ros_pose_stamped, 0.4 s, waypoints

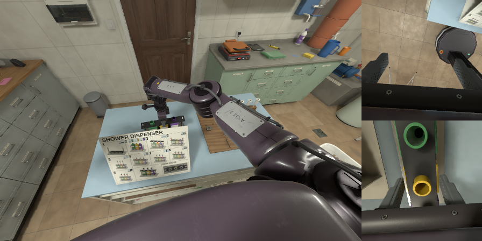R 615 -55 132, 0 0 -100, 100 -9 0, 58. L 326 485 457, 0 0 -100, 0 -100 0, 110. Base. Head -17 52. Camera 128 -20 752, 59 -19 -79, -30 -95 0
right_pose: {position: {x: 0.6153, y: -0.0553, z: 0.1323}, orientation: {x: -0.738, y: -0.675, z: 0.000, w: 0.001}}
right_gripper: {position: 0.0581}
left_pose: {position: {x: 0.3259, y: 0.4854, z: 0.4566}, orientation: {x: 1.000, y: 0.000, z: -0.001, w: 0.001}}
left_gripper: {position: 0.1100}
base: {forward: 0.0000, left: 0.0000, turn_left: 0.000}
head: {pan: -0.304, tilt: 0.906}

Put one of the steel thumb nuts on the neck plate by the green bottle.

right_pose: {position: {x: 0.6079, y: -0.0964, z: 0.1679}, orientation: {x: -0.733, y: -0.680, z: 0.001, w: -0.003}}
right_gripper: {position: 0.0447}
left_pose: {position: {x: 0.3258, y: 0.4849, z: 0.4567}, orientation: {x: 1.000, y: 0.000, z: -0.001, w: 0.000}}
head: {pan: -0.301, tilt: 0.906}
